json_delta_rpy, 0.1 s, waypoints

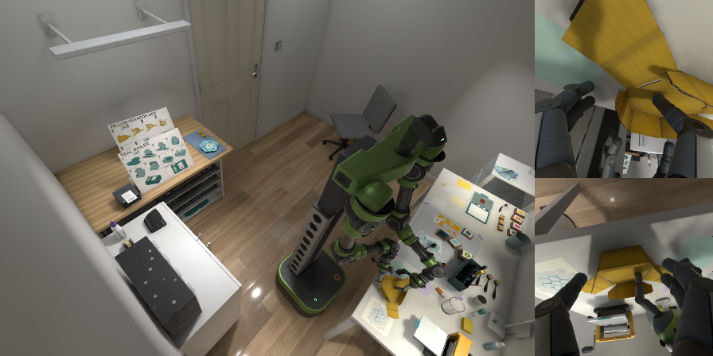R 349 65 826, 45 8 -89, -6 100 6, 104, tips 0 -62 146, 12 60 147, -12 60 147. L 413 150 783, -49 -13 -86, 40 -91 -9, 80, tips 0 49 145, 12 -48 147, -12 -48 147. Base. Camera 182 -910 2278, -44 48 -76, 65 75 10

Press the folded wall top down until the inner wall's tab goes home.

{"right": {"position": {"x": -2.2, "y": -0.8, "z": -1.3}, "rotation": {"roll": -6.4, "pitch": -1.9, "yaw": 9.6}, "thumb": {"thumb_x": 0.0, "thumb_y": -0.9, "thumb_z": -0.1}, "index": {"index_x": 0.0, "index_y": 0.4, "index_z": -0.1}, "middle": {"middle_x": 0.0, "middle_y": 0.4, "middle_z": -0.1}}, "left": {"position": {"x": -1.9, "y": 0.0, "z": -3.7}, "rotation": {"roll": 1.2, "pitch": 0.3, "yaw": -0.3}, "grip": 0.65, "thumb": {"thumb_x": 0.0, "thumb_y": 2.2, "thumb_z": 0.9}, "index": {"index_x": 0.0, "index_y": 0.1, "index_z": 0.1}, "middle": {"middle_x": 0.0, "middle_y": 0.1, "middle_z": 0.1}}, "base": {"forward": 0.3, "left": 0.2, "turn_left": 0.0}}
